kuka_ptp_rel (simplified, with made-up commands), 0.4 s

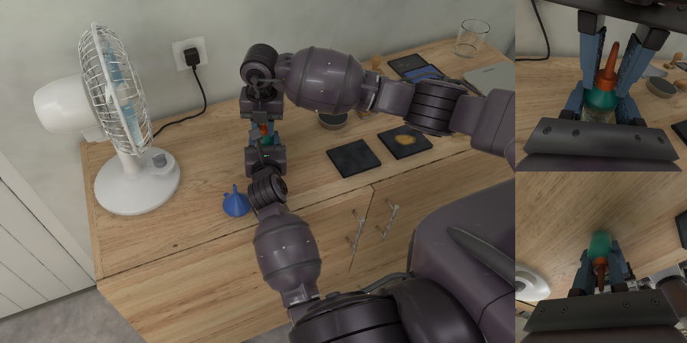R joints 84 5 -46 54 -128 99 83, 700 119 102, 0 -1 -100, -46 -89 1, 24. L joints 23 -4 1 101 29 -27 147, 698 120 60, 94 -32 -9, -33 -95 0, 47. Torso joints 188. Camera 76 340 745, 60 -19 -77, -36 -93 -5

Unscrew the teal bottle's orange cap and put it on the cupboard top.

R: GRIP(0.0)
L: GRIP(42.0)
